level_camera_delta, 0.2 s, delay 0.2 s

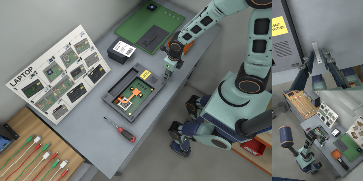R 187 862 527, 1 100 0, 61 0 79, 28. Base. Camera 884, 0 89 45, 100 0 0

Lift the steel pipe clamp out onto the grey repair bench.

R496472497500500500501 B500500500
